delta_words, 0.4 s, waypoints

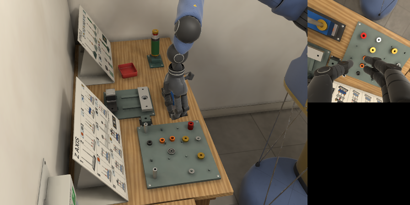R 80 850 962, -2 100 -3, 50 -2 -86, 28, tips 0 -26 177, 15 24 178, -15 24 178. Base. Camera 976, 0 64 77, 100 0 0

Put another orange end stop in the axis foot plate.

R left 3 down 67 near 38 tipaway 2 cw 4 tipright 1 open 1t500500500i500500500m500500500 B500500500
